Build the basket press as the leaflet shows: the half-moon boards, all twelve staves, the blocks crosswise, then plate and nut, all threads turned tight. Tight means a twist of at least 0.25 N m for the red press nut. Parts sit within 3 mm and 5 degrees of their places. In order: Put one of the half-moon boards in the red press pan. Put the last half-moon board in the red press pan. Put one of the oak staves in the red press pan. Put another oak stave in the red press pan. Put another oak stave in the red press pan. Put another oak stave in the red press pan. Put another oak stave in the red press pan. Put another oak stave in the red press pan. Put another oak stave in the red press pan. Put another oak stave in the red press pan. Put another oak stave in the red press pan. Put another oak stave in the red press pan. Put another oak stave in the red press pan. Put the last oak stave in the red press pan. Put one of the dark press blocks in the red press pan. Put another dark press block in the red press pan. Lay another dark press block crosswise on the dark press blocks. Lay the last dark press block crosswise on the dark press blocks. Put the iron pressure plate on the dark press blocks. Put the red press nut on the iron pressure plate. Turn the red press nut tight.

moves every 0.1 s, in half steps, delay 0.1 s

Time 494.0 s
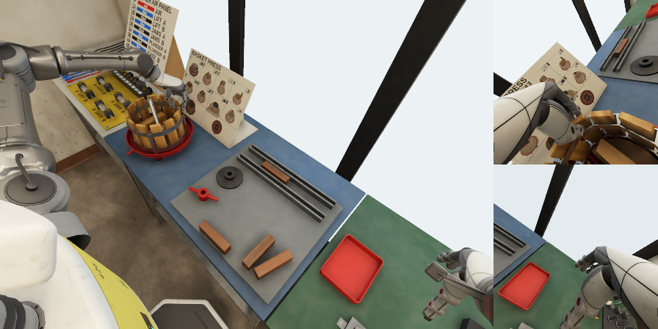C551 R593621276500600500572500570104t509490633i525612635m507613635r489613631e569575171 L434655453501600500404501471009t516463634i526438635m507439635r489453560e357578382

L500490496i500499500
L500472496t500500499m500499500
L500454496t500502500i500498500m500498500
L511442481500504502500t499506500i500493500m500493500r500501502
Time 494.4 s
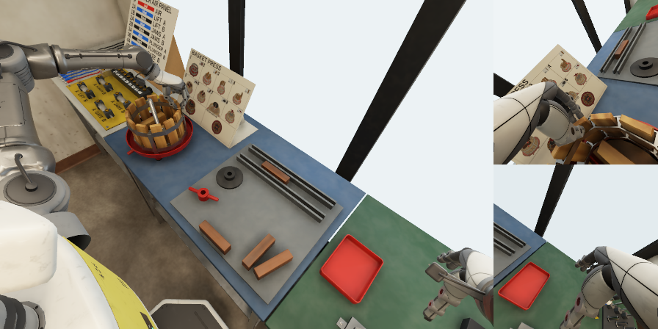C551 R593621276500600500572500570104t509490633i525612635m507613635r489613631e569575171 L435651452501600500404501471011t516464634i526437635m506437635r489453560e357578382

L524442460500510502500t499509500i500490500m500490500r500502506
L542464437500518500500t498510500i499489500m500488500r500503507
L555492418498522500500t498511500i499489500m500489500r500502507
L560512410498524502500t499506500r500501505
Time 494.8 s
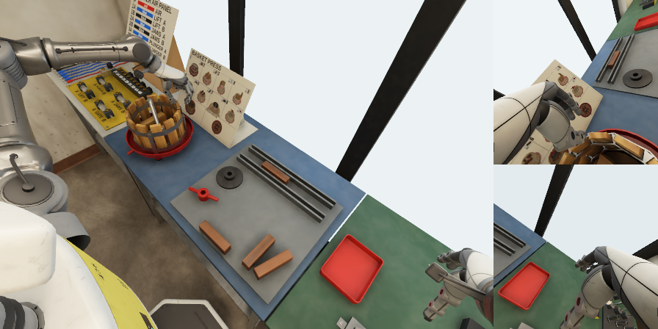C551 R593621276500600500572500570104t509490633i525612635m507613635r489613631e569575171 L441643443500600500402500479033t514474634i526425635m506425635r489456567e355575380

L562518408498526502500i500496500
L562520408498526502500
L560522408496526502500r500500501
L560522408496526500500
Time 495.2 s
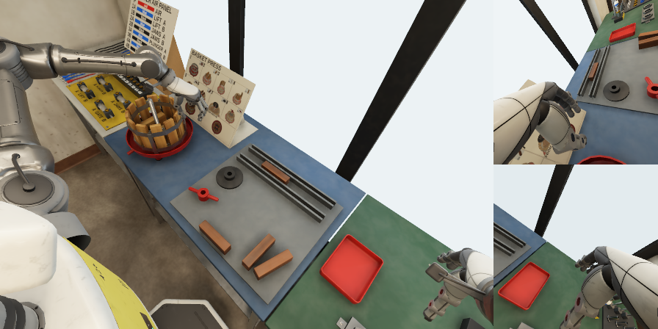C551 R593621276500600500572500570104t509490633i525612635m507613635r489613631e569575171 L454647424498600500400498498043t514479634i525420635m506420635r489457571e356576381

L560522408498524500500
L560524408498524500500
L560522408498524502500e546520527
L560522408498526502500e554518529
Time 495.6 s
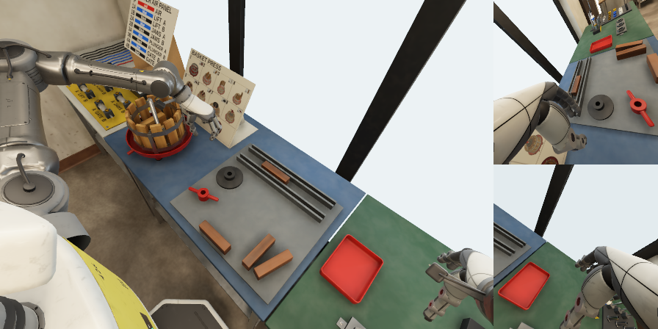C551 R593621276500600500572500570104t509490633i525612635m507613635r489613631e569575171 L466651407497600499401497514043t514479634i525420635m506420635r489457571e362579385

L560522408498526502500
L560522408498524500500
L560524408500524500500
L560524408500526500500
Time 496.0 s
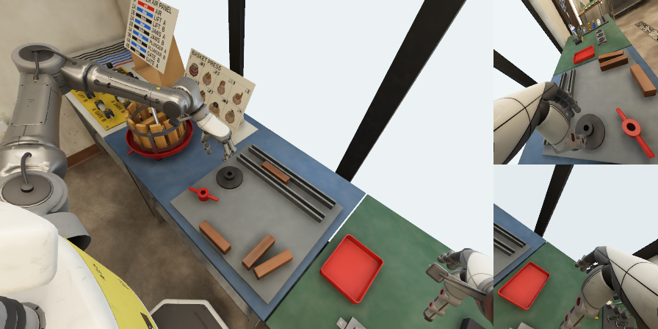C551 R593621276500600500572500570104t509490633i525612635m507613635r489613631e569575171 L479656388494600499405495531043t514479634i525420635m506420635r489457571e373584391

L560522408500526502500e582530525
L559522410498524502500e589526520
L560522408498524500500
L560522408500524500500
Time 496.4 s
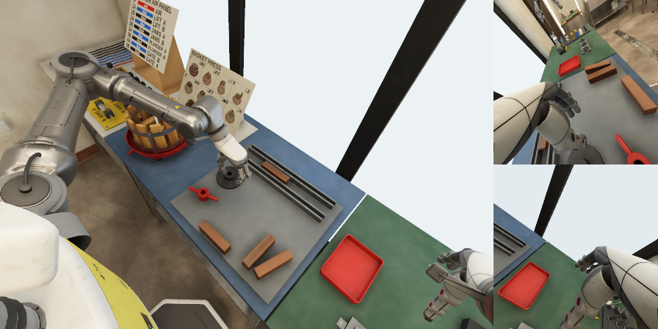C551 R593621276500600500572500570104t509490633i525612635m507613635r489613631e569575171 L493662367492600500414493550043t514479634i525420635m506420635r489457571e390590396

L559522410500526502500
L559524410500526502500
L558522408500524500500
L558522408500524500500e611526485
